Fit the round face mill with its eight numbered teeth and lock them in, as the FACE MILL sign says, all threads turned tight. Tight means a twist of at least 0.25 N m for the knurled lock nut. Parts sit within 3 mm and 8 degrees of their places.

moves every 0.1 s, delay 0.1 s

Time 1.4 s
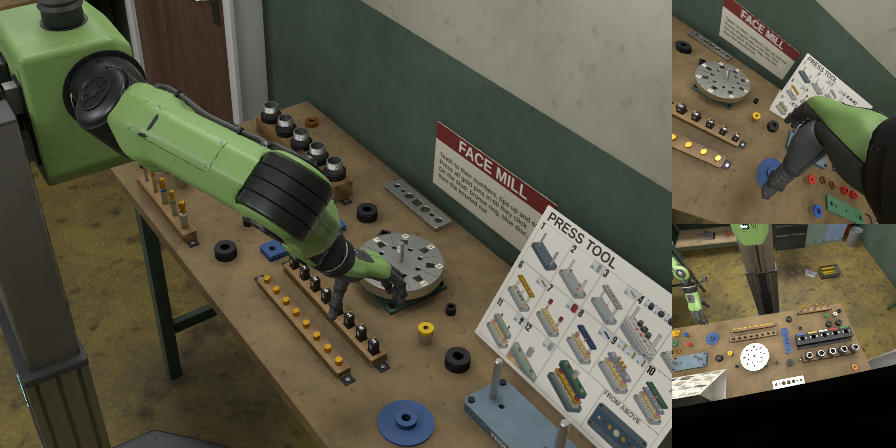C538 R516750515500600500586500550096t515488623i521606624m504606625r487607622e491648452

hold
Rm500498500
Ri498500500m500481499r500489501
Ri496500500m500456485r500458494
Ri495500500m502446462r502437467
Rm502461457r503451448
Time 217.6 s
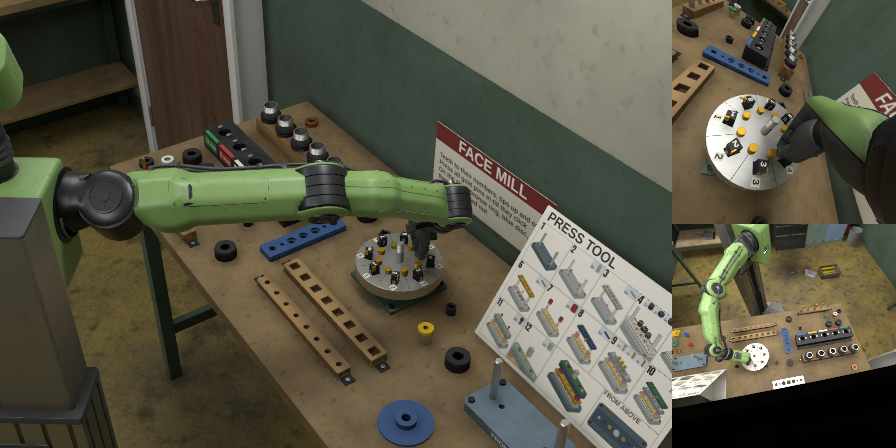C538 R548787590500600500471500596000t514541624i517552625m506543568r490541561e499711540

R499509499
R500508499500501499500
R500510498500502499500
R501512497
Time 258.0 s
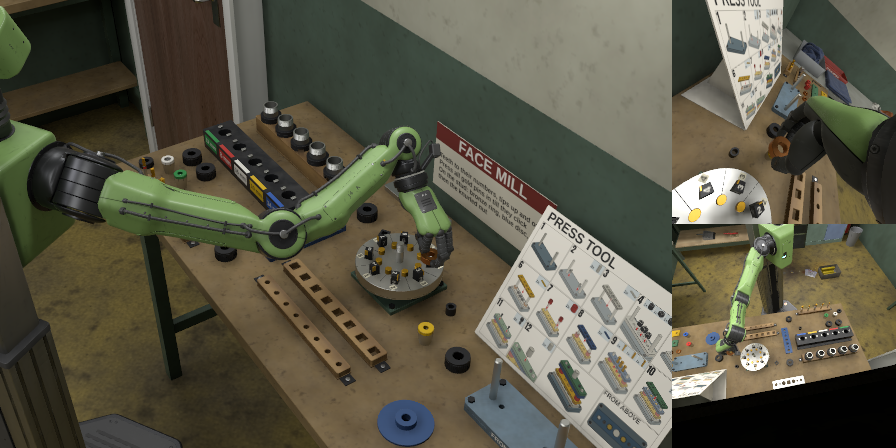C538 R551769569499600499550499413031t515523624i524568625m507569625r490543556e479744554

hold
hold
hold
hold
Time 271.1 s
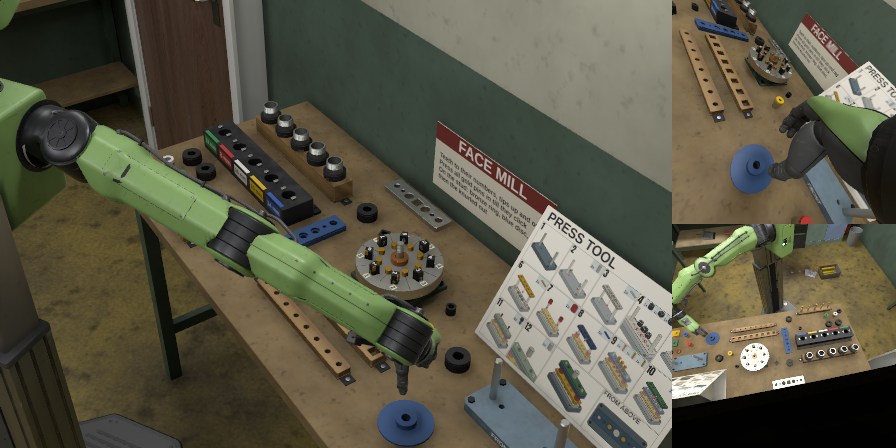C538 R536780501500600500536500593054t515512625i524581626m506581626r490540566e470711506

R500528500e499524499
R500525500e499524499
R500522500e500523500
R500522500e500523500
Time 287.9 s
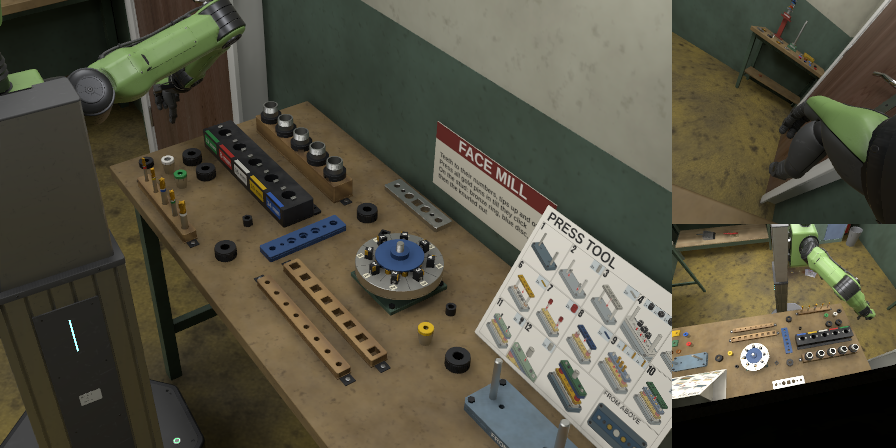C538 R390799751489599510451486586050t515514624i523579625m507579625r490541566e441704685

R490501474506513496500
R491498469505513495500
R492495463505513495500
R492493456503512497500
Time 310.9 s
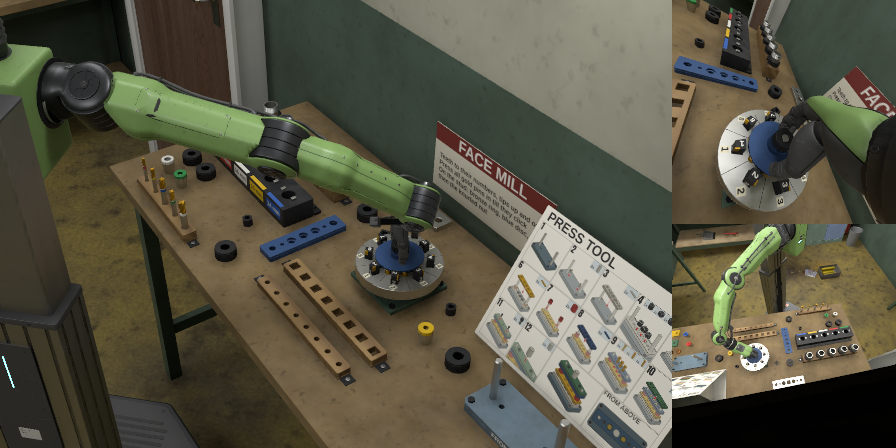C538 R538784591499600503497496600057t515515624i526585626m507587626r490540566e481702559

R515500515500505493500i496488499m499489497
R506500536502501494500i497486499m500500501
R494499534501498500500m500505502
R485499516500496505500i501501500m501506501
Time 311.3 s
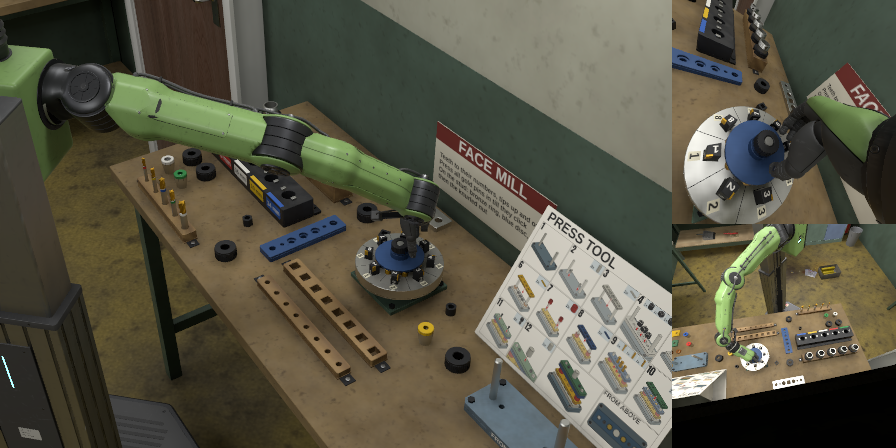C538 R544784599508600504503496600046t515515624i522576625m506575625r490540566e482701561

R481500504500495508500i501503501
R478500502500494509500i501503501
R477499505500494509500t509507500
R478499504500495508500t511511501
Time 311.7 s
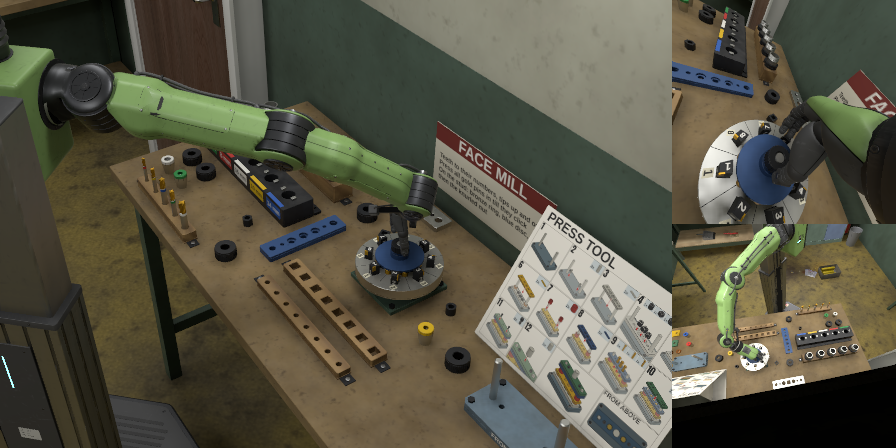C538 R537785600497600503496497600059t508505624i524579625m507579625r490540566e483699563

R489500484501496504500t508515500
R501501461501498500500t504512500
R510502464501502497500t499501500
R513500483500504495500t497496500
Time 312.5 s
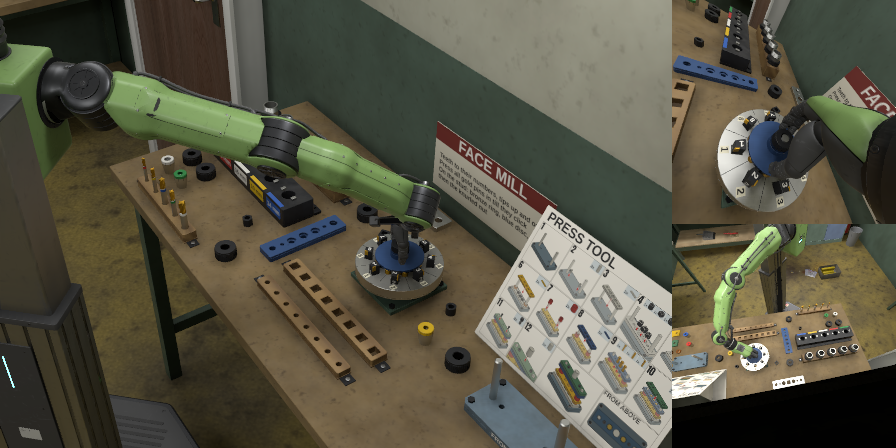C538 R538784591499600503497497600056t516515624i525585626m507587626r490540566e481702559

R514500516500505493500i497488500m500491499
R505500538501501494500i498485500m500501500
R494499535501497499500m501504501
R485499516500495505500i501500500m501505501
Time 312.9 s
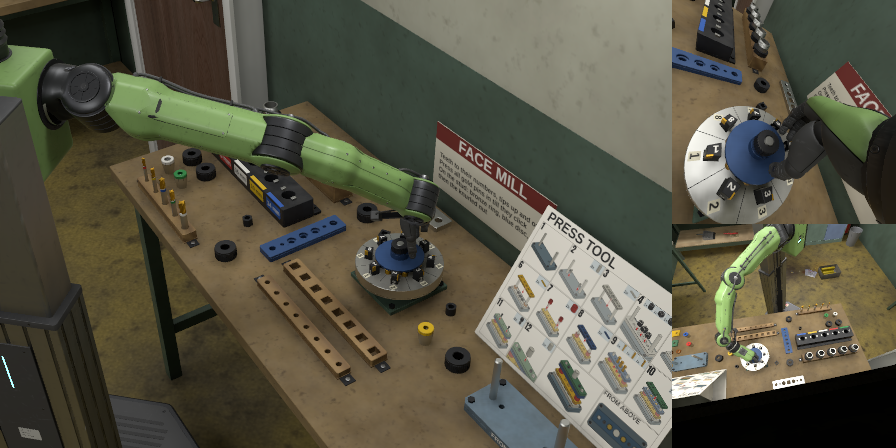C538 R544785597508600503504497600047t515514624i523578625m506574625r490540566e482701561

R481499504500495508500i501503500
R479500503500495509500t505503500m500501500
R477499505500495509500t508507501i500502500
R478499504500495508500t510511501
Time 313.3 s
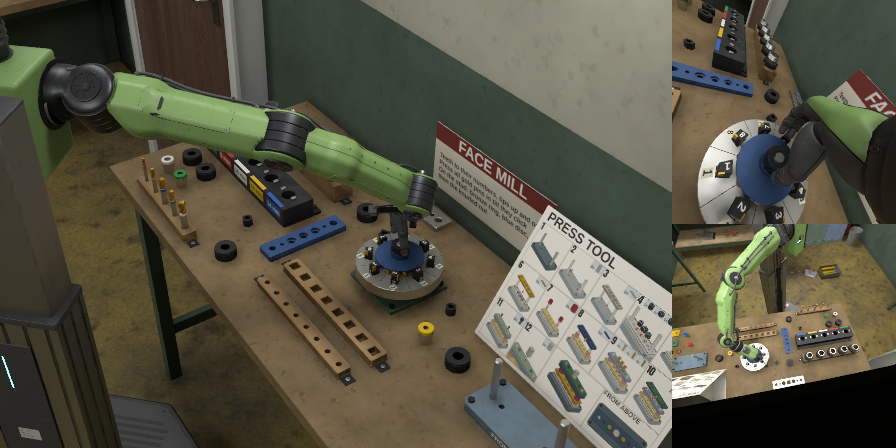C538 R537785600498600503496497600059t509505624i524579625m507579625r490540566e483699563

R488501484501496505500t508515500
R501502462501497500500t504512499
R510501464501501497500t499501500
R514499483500504496500t497497500
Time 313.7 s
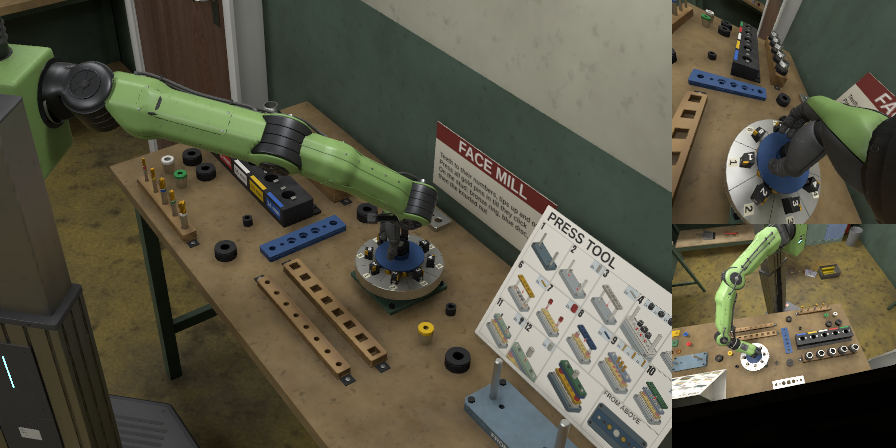C538 R533785592493600503491496600046t519519624i524579625m507580626r490540566e482701560

R516499496499507494500t497496500
R519500498498508494500t498497500m498489498
R521500494498508494500m498487498
R520501495499508493500i498493500m499487498
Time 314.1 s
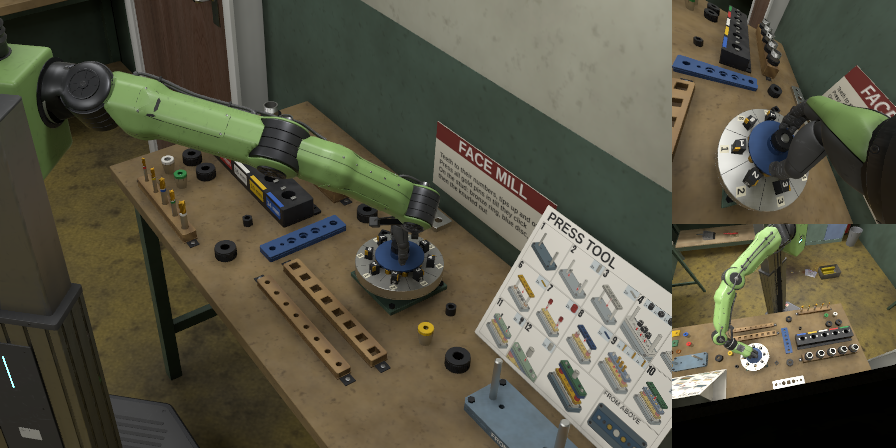C538 R539785591500600503499497600056t515515624i526587625m506585626r490540566e481702559

R514501516500505493500i497487500m499491498
R505500537502501495500i497485500m500501500
R493498535501497500500i499493500m500504501
R485499517500495505500i500501500m501505501
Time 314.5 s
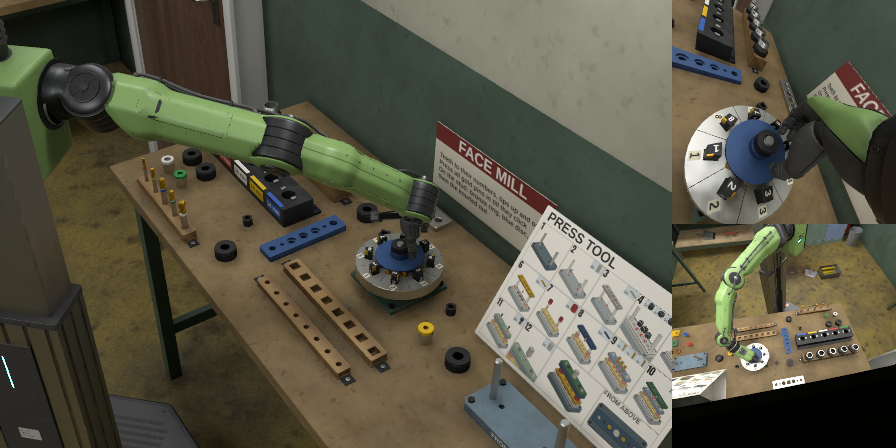C538 R544785599508600504503496600047t515514624i523576625m506576624r490540566e482701561

R481500504500495508500i501503500
R481500500500495508500t505504500i501503500
R489500492t508507501
R499500484500500500500t510510501
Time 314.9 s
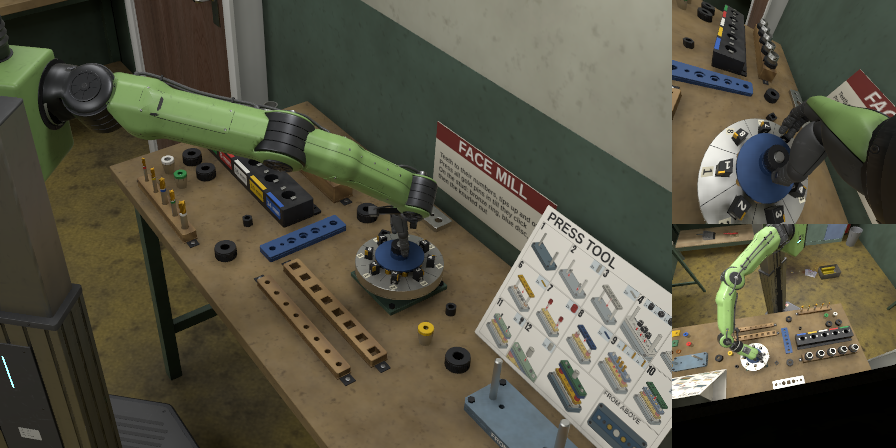C538 R537785600499600503496497600057t510507624i524579625m507579625r490540566e483699562

R503500486t507510500
Rt502504500
R501500497t498499500
Rt497497500
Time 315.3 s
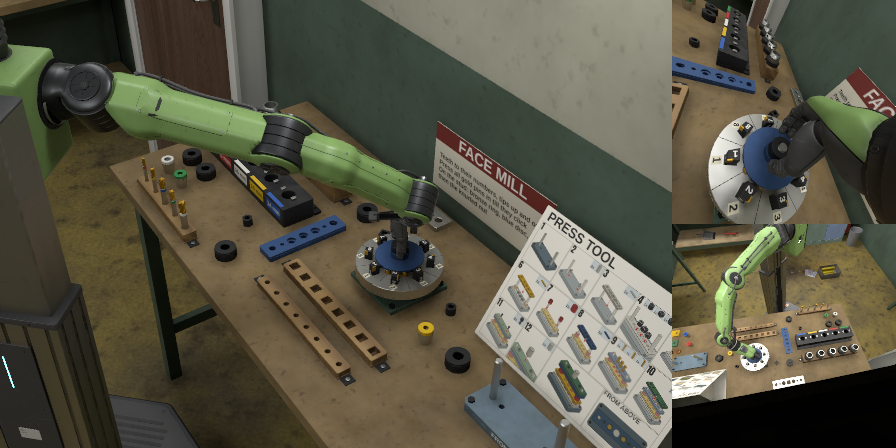C538 R538785596500600503497497600047t518517624i524579625m507579625r490540566e482701561

Rt498498500m500499500
R499500500498493496500
R500500499498485491500
R499500499500477487500
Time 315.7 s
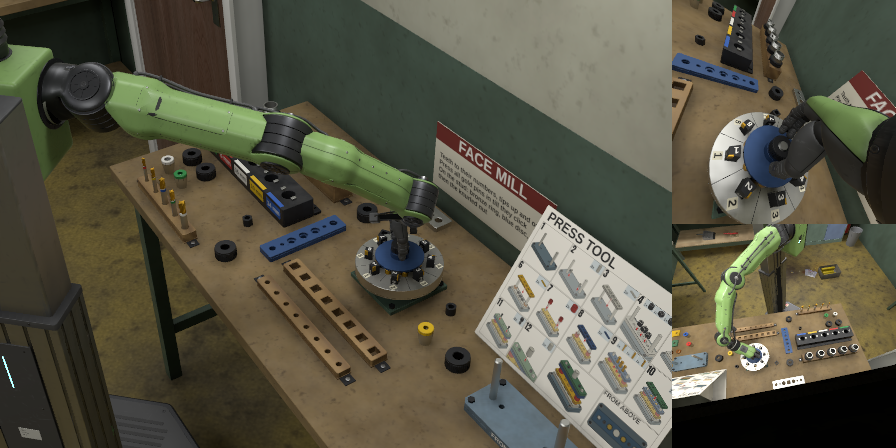C538 R538785595501600502493498600049t515515624i524579625m507579625r490540566e482700561

R498500498503472485500
R497500498506470483500
R497501497508471483500t500504500i500496500m500496500
R498501497509476485500t500505500i500495500
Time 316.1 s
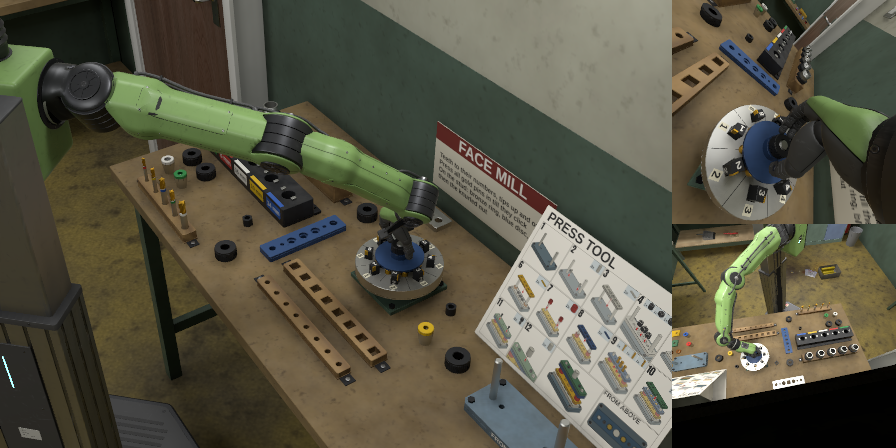C538 R538785595521597510457500590049t515515624i524579625m507579625r490540566e482700561

R498501498508482488500t500505500i500495500m500496500
R499500499505490493500t500504500i500495500m500496500
R500500500502496497500t499504500i500501500m500496500
R500500500t499504500i500501500m500501500
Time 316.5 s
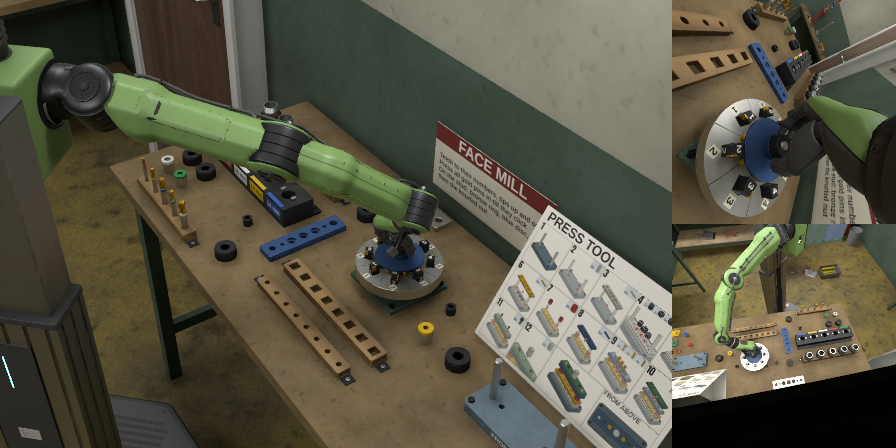C538 R538785595533590528434501575038t516521625i524574626m506574625r490540566e481703559

Rt500504500m500501500
Rt500505500
Rt500505500
Rt500500499
Rt501513496i499492499m500493498r500500499
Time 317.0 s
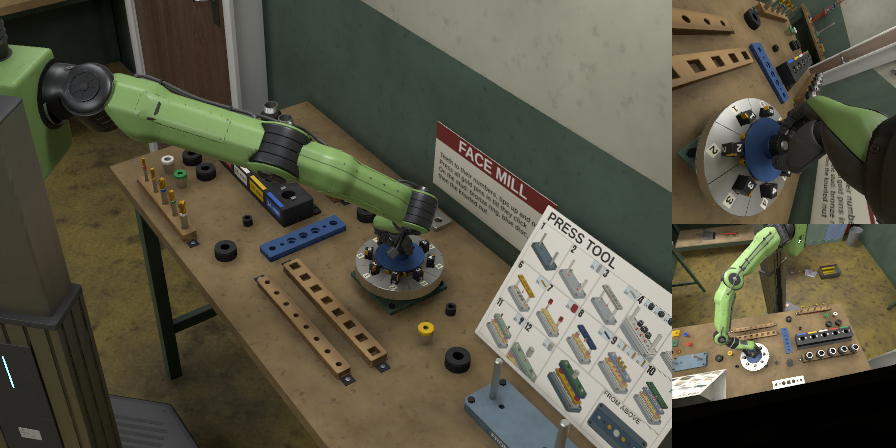C538 R538785595533590528434501575034t515525625i524575625m506574625r490540566e481703558

Rt503528490i498485497m499486496r500500497
R500499500499501501500t504537484i498480495m499481493
R500499501497506504500r500500497
R500499502494511508500t505536484i498480494m500482493r500500497
R500498502493514509500
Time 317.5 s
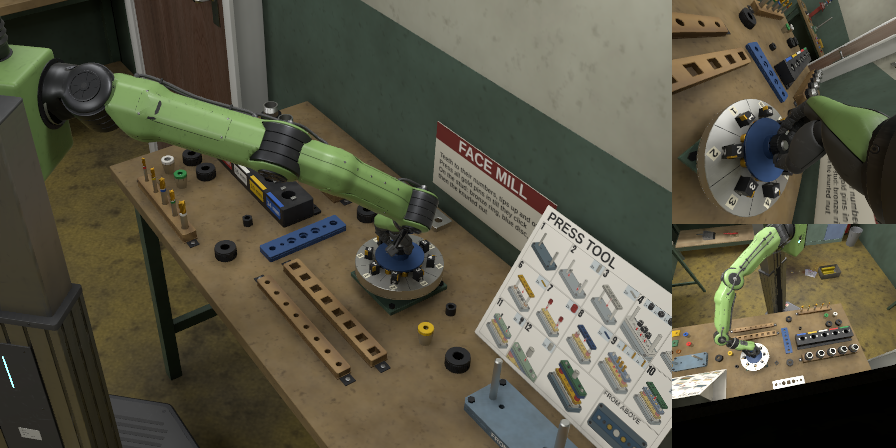C538 R538785595530592524438500579029t515528624i524573625m506572625r490540562e481703559

R501498502494515510500r500500497
R501499502495516509500
R501499502496516509500i497482495r500501497
R501499502496516509500
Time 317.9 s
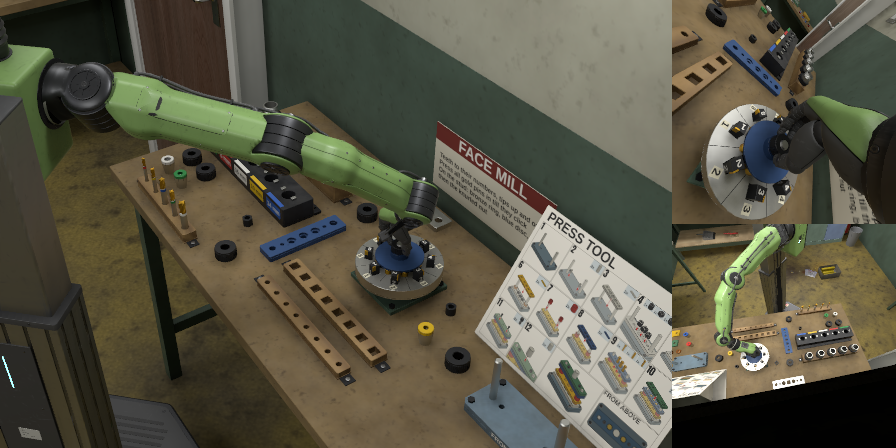C538 R538785595521597510457500590029t514528624i525572625m506572624r490540559e482700561

R501499501497516509500
R501499501497516509500m499483494r500501499
R501499501498517509500
R501499501499517508500
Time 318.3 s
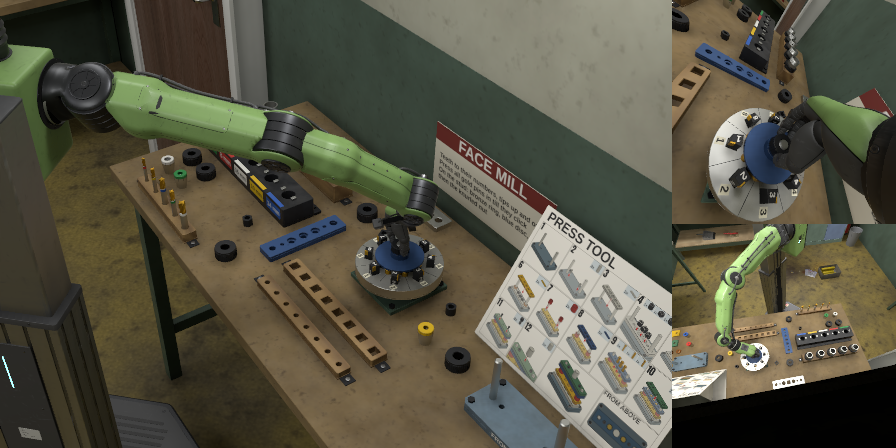C538 R538785595509600502479500598028t515528624i525572625m505571624r490542557e482700562

R502499501499516508500r500501499
R501499501500516509500
R502500500500517509500
R502500500501517509500
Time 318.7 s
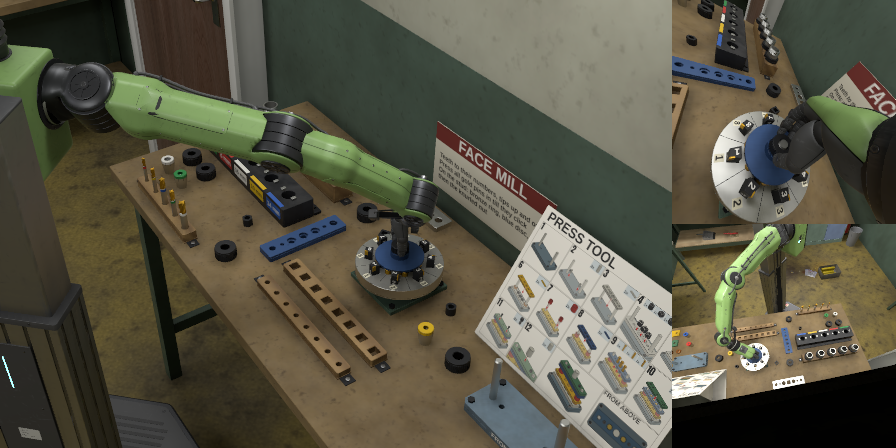C538 R538785595498600500500500600028t515528624i525572625m505571624r490543556e482700561

R502500500501517509500
R502500500502516509500
R502500500502516509500
R502500499503516509500i496481495
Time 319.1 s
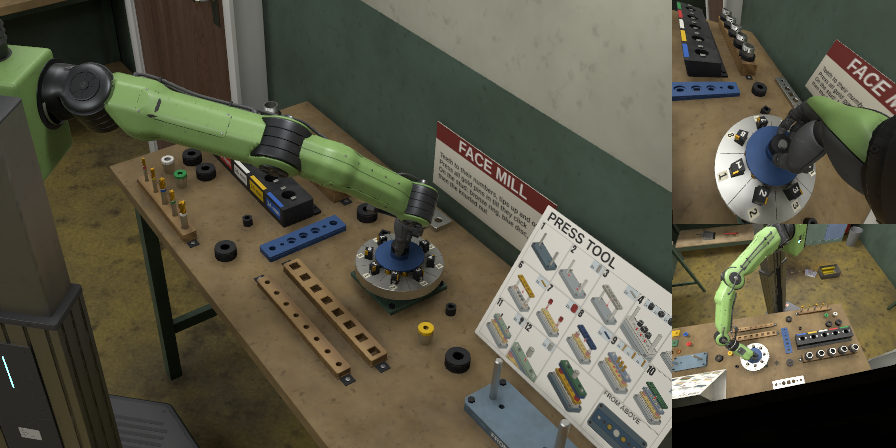C538 R538785595486599504524500597028t515528624i525572625m505571624r490543556e482701560

R502500499504516510500
R501500499504516510500
R501501499505516510500
R501501498506516510500i496481494m501484496
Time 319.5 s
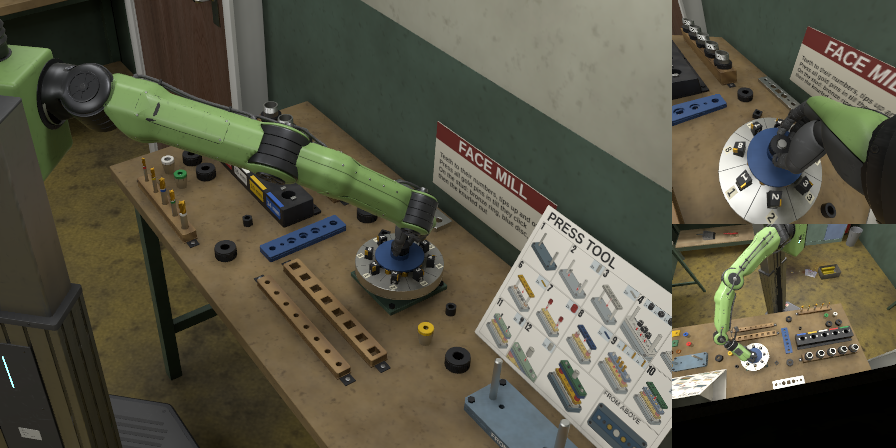C538 R538785595474596513546500589028t515528624i525572626m504571623r490543556e481704558

R501501498506514509500
R501501499504509506500
hold
hold
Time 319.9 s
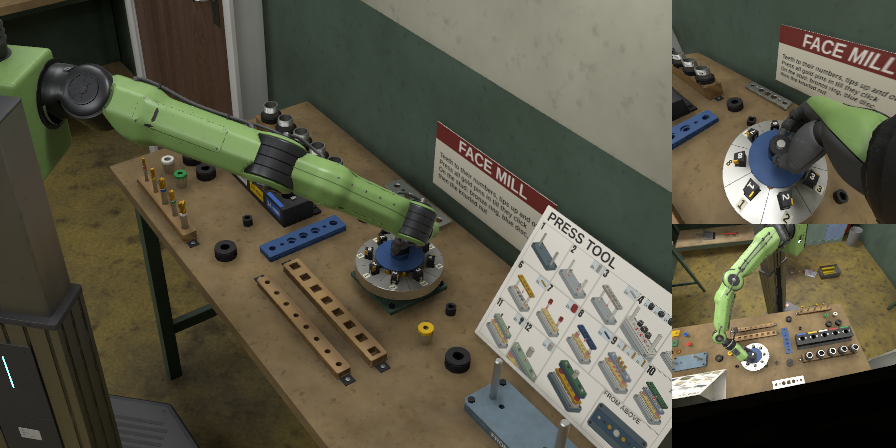C538 R539785594467591526562500578029t515527624i523572625m505571624r490543556e480707556

R500500501498498499500t503529489i498485496m501489497
R500500501498496498500t501510498i499495499m500496499
Rt500499500i500501500m500501500
Rt500498500i500502500m500502500
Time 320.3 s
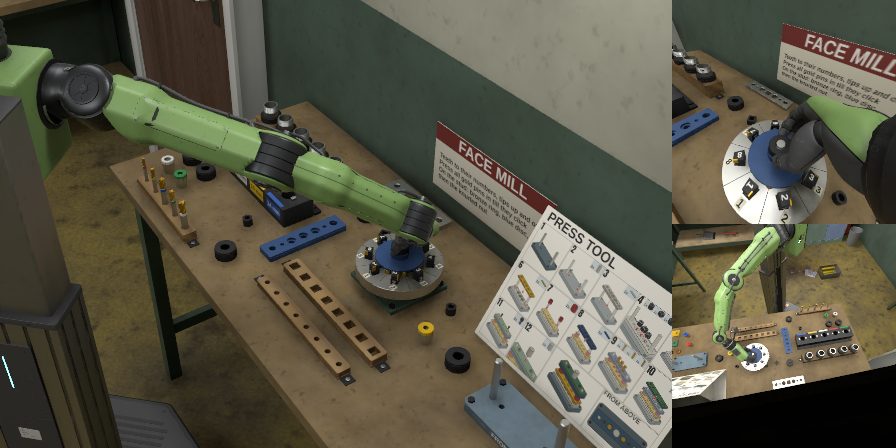C538 R539785595468592524560500580030t515526624i523573625m505570624r490543556e480706556

Rt500498499i500503500m500504500
R499500500499498499500t500497499i500504500m500505500
R498499501496491494500t500488500i500507500m500508501r500498504
R498499502494483489500t500491501i500504500m501505501r500499505
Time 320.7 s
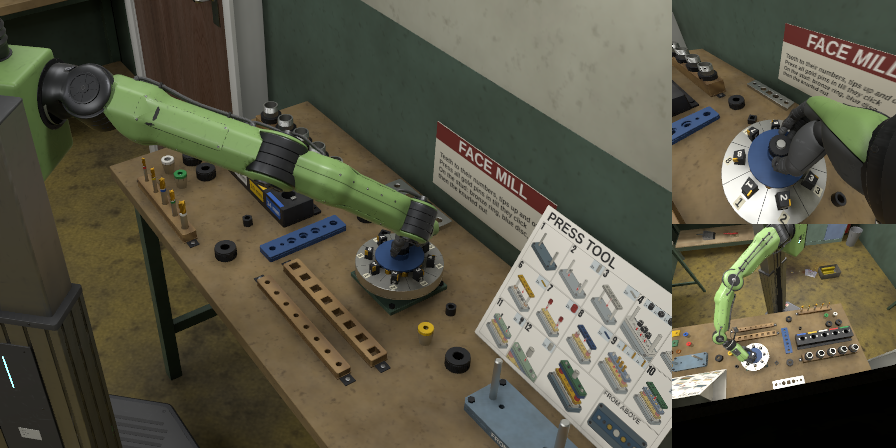C538 R539785594468592523559500581037t515523624i523576626m505574624r490543556e480706557

R498498503493477486500i500501500m501502501r500499506
R497499503493473484500r500499506
R497499502495470483500
R497499501497469483500t500501500r500499503
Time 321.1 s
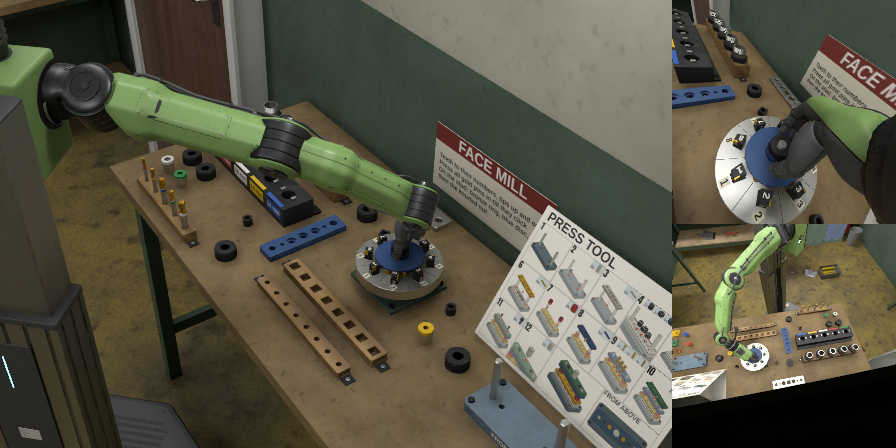C538 R538785595485599504526500597050t515514625i523579626m506579625r490541564e482702560

R497499500499469484500
R497499500500469484500
R497500500502469483500
R497500499504470483500
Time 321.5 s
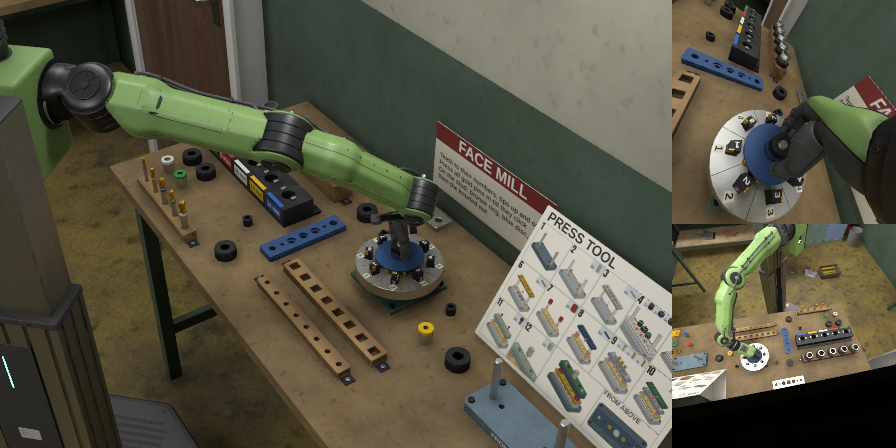C538 R538785595505600501487500599049t515515625i523579626m506579625r490540566e482700562

R497500498507471483500
R498500497508473484500t500504500i501496500m500495500
R498501497509477486500t500505500i501495500
R499501498508482489500t500505500i500495500m500495500
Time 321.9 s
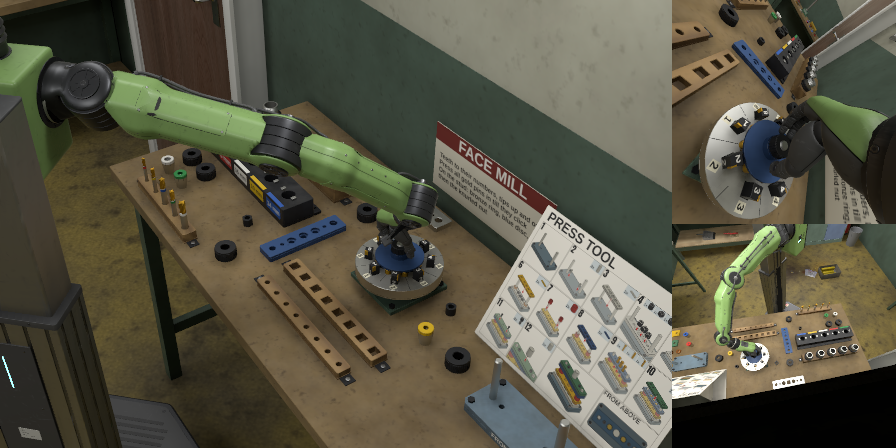C538 R538785595528594519444500583045t515517625i524577626m506576626r490540566e482701560

R499501499505490493500t500505500i500494500m500495500
Rt500505500i500494500m500494500
Rt500505500i500499500m500500499
Rt500505500
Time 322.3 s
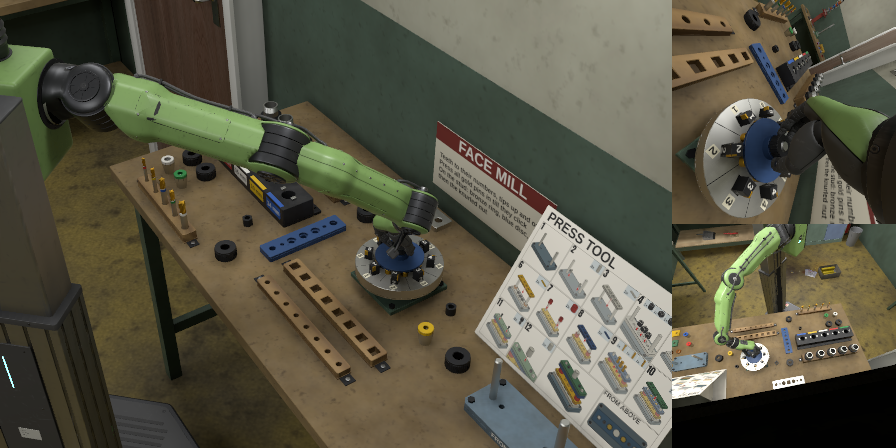C538 R538785595533590528433501575035t515522625i524573626m506572626r490540566e481703558

Rt501507499i499494499m500495499
Rt502520494i498486497m500486497r500501498
R500499500t504532487i498478494m499480493r500500497
Rt504536484i498477493m499479491r500500497
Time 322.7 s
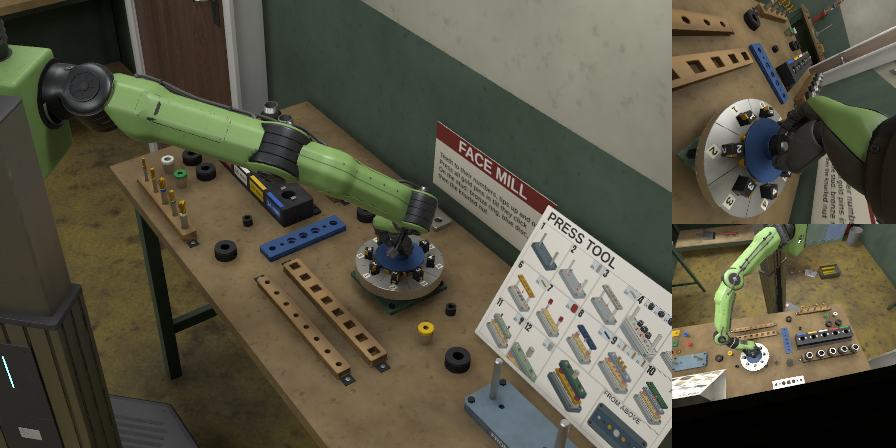C538 R538785595533590528434500575031t515525624i524571626m506571626r490541565e481703558

Rt504537484m499479492r500500497
R500499500499501500500r500500497
R501499501497506504500r500500497
R501499501494512508500r500501497
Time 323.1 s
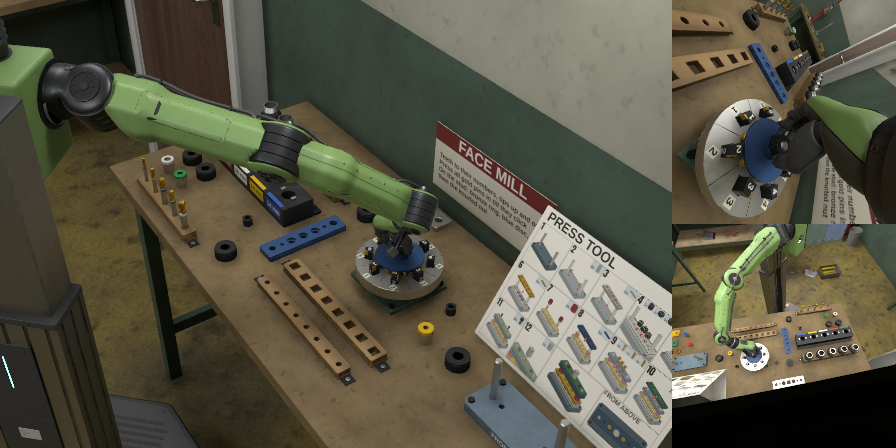C538 R538785595532591527435500576029t516526624i525571626m506571625r490540561e481703559

R502499501493515510500t503533487i496480494m499480493r500501497
R502499501493516510500t504536484i496478493m499478491
R502499501494517510500r500501498
R502499501495516509500m500479492
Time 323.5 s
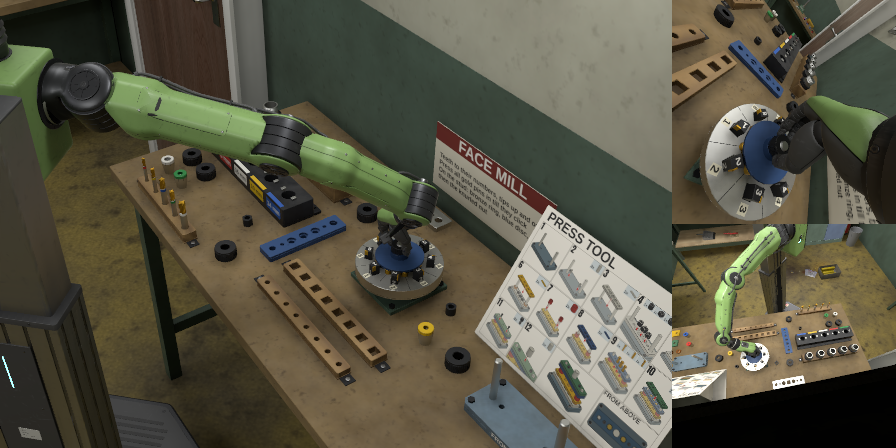C538 R538785595523597512452500588029t515526624i524571626m505571625r490541557e482701560

R502499501497510506500r500501499
R501499500499504502500
hold
hold
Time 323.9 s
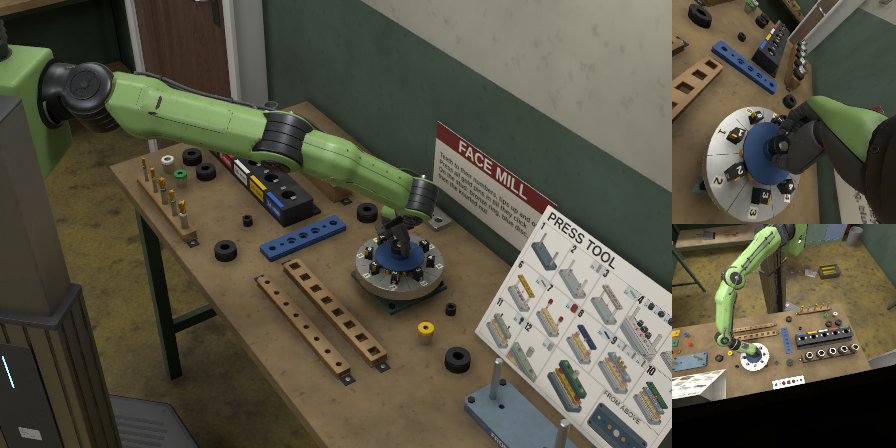C538 R538785595517598507463500593029t515526624i524570626m506570625r490543556e482700561

R501499500498507504500
R502499500497514507500
R502499500498517509500
R502499500498517509500
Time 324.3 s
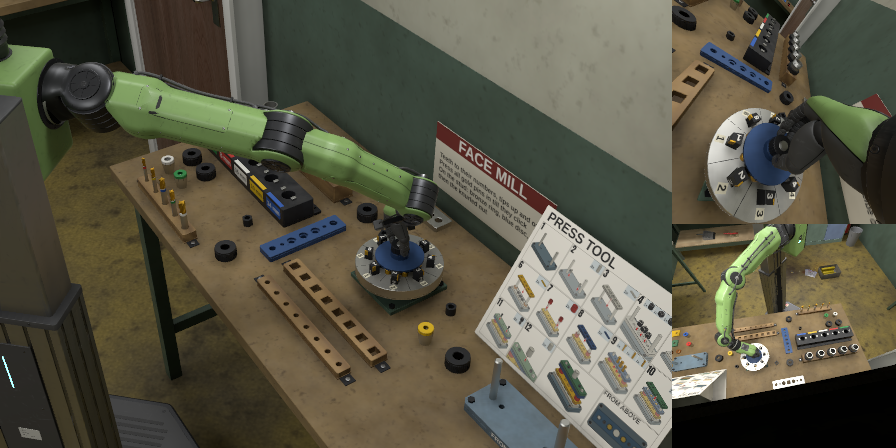C538 R538785595511599503475500597029t515526624i524570626m506570625r490543556e482700562

R502500499498517509500
R502500499499517509500
R502500499500518509500
R502500499500517508500
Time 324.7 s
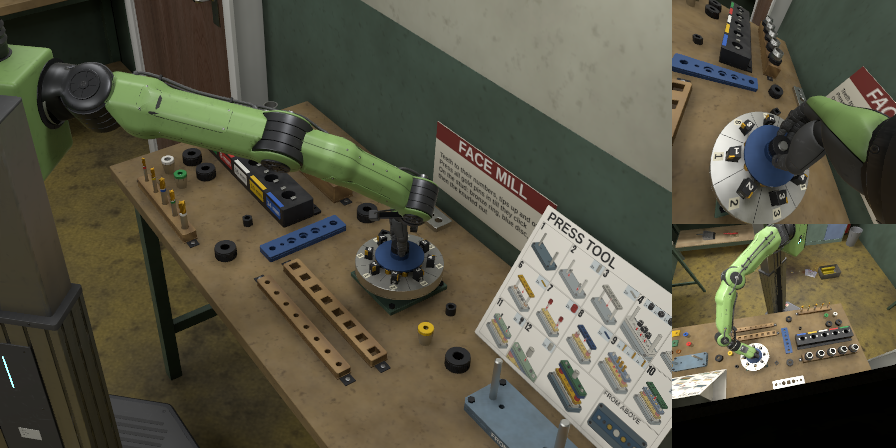C538 R538785595499600500499500600029t515526624i524570626m506570625r490543556e482700562

R502500499500510505500
R501500499500504502500
hold
hold
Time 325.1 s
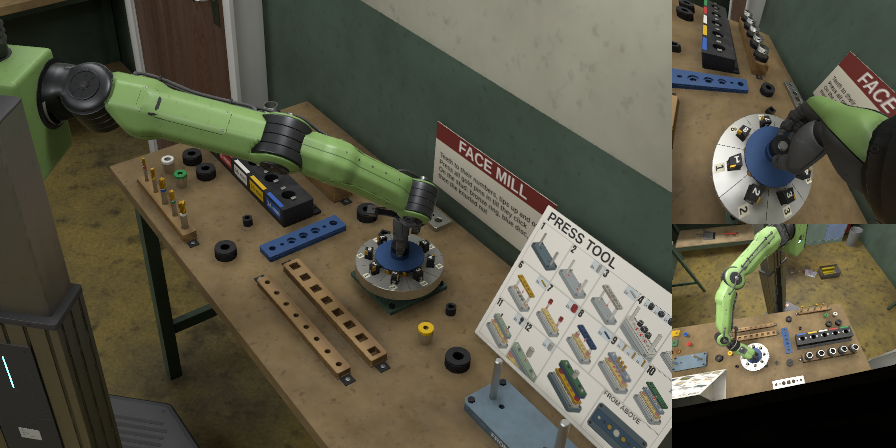C538 R538785595493600501511500599029t515526624i525569626m506570625r490543556e482700561

R502500498500507504500
R502500498501513507500
R502500498502516509500
R502500497502517509500
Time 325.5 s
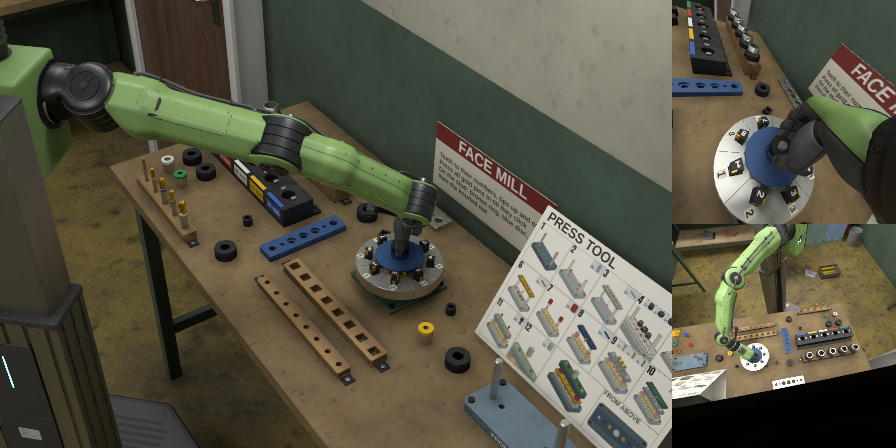C538 R538785595488599503520500598029t515526624i525569626m506570625r490543556e482701561

R502500497503517509500
R502500497503516509500
R502501497504516509500
R502501497505516509500
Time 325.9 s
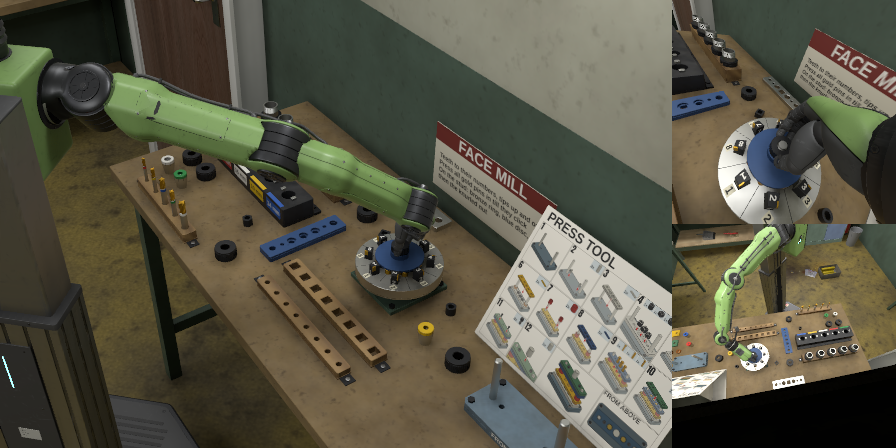C538 R538785595475596512543500590028t512526624i525569626m506570625r490543556e481703559

R502501496506516510500
R502501496506515509500
R502501497504510506500t510536485i496479493r500501500
hold
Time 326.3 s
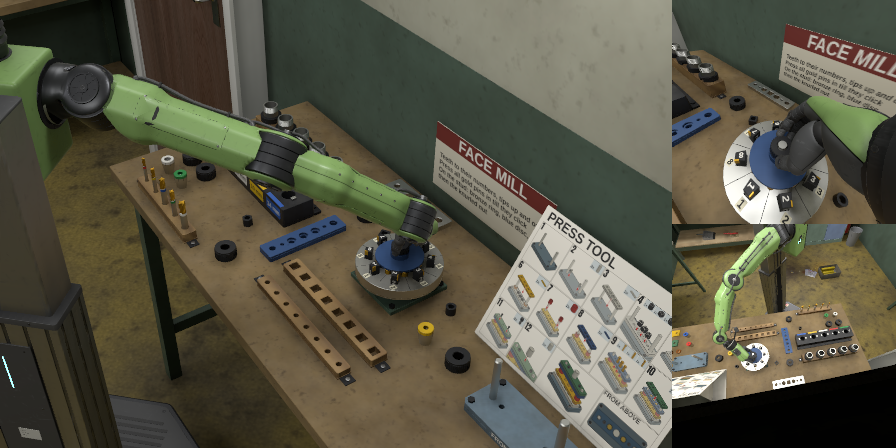C538 R538785595467591525561500580028t511527624i525569626m506570625r490543556e480706557

hold
R501501498499499499500t509528490i496484495m499484495
R501500499498497498500t503510498i498494499m500495499
R501500499499498498500t499499500i500501500m500501500
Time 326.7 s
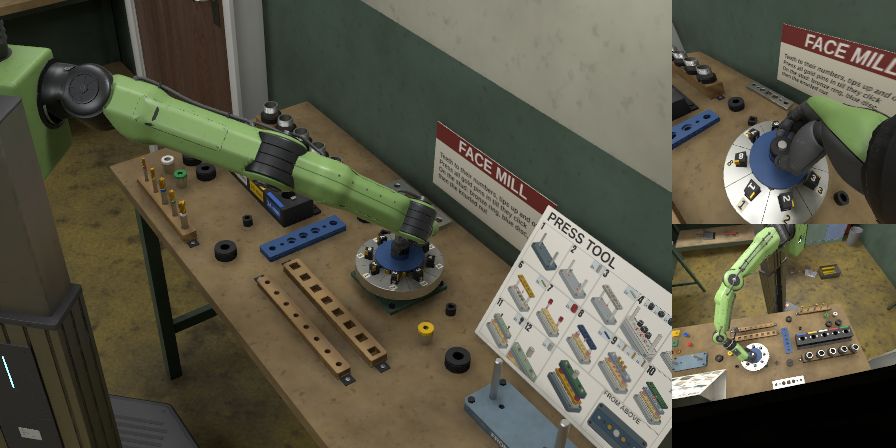C538 R538785595467591524560501580029t511526624i526569626m506571625r490544556e480707556

Rt499498500i500502500m500502500
Rt499497500i500503500m500503500
R500500499500499499500t500497500i500503500m500504500
R499500500497493495500t502490500i499508499m500509500r500498504
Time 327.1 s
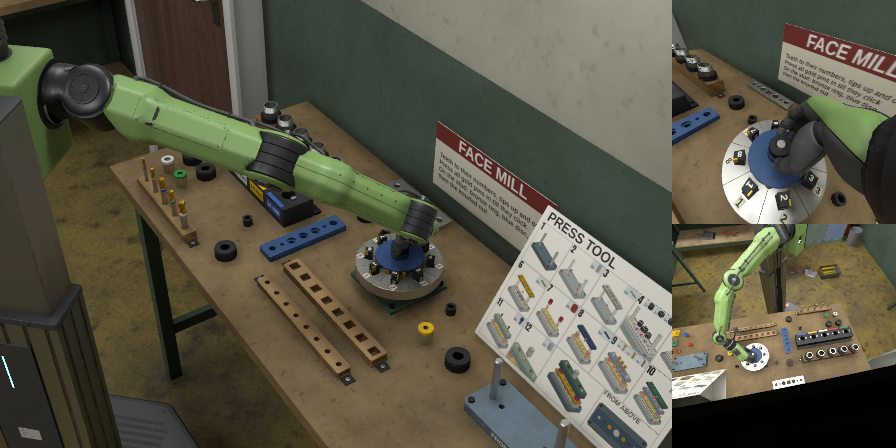C538 R539785594468592523559500580035t511523624i526574626m506574625r490544556e480706557

R498499502494486491500t503492500i498508499m500505500r500497506
R498498503493480488500t503494500i498503499m500501500r500497507
R498499503494477487500t502498500m500499500r500499505
R498499502495476486500r500500504
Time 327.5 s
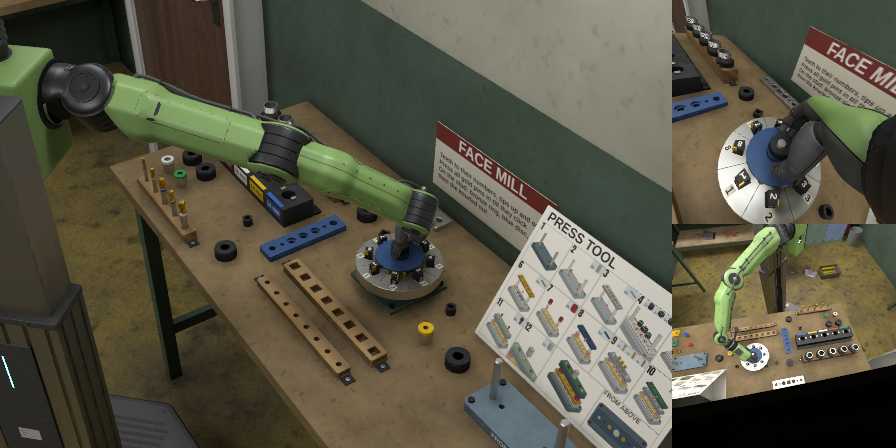C538 R539785595478597510540500592050t514515624i524580625m506579625r490540563e481703558

R498499501496476487500t501505501i500496501m500496500
R498499501498480489500i500495501m500495500
R498499501499485492500t501505500i500495500m500495500
R498499501500491496500t500505500i500494500m500495500
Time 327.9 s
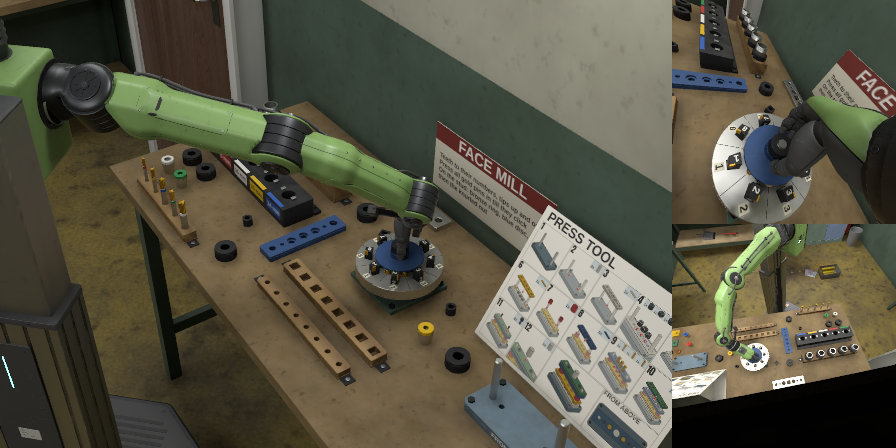C538 R539785595494600501510500600041t515519625i524576626m506575625r490540566e482700561

R499500500t500505500i500494500m500495500
R500500500500500500500t500504500i500499500m500495500
R500500499t500505500m500501500
Rt500501499i499497499m500499499
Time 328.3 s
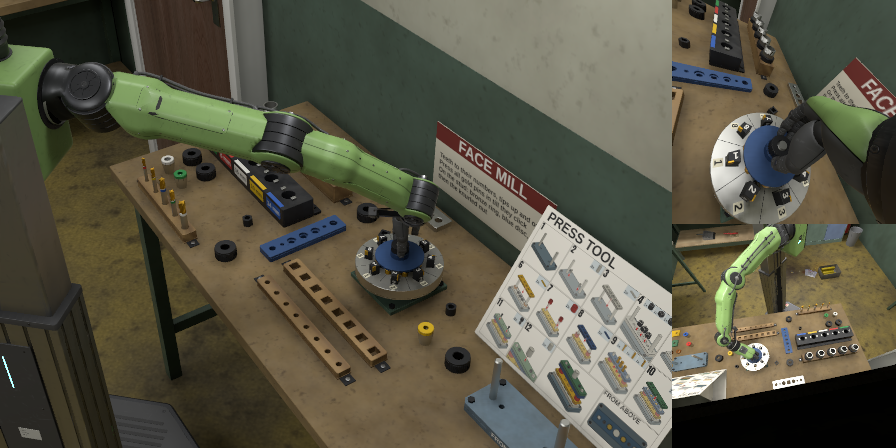C538 R538785595496600500504500600033t515523625i524573626m506571626r490540566e482700561

Rt501515496i499489498m500492497r500500499
Rt503527491i498482496m499484495r500500497
Rt504535486i497478494m499480493
Rt504536484m499481492r500500497
R500500499500501500500t504536485r500500497
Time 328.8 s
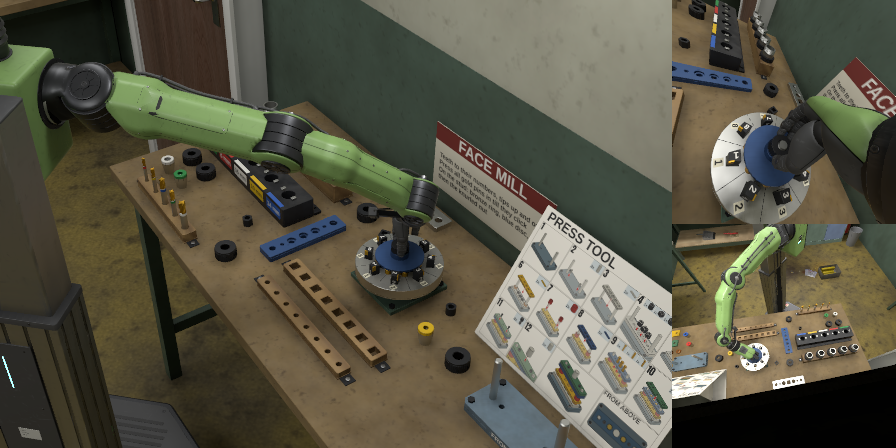C538 R538785595496600500504500600029t515526624i525570625m506569625r490540563e482700561

R501500499500507503500i497479493
R501500499500514507500r500500497
R502500499501517509500
R503500498502517509500r500501497
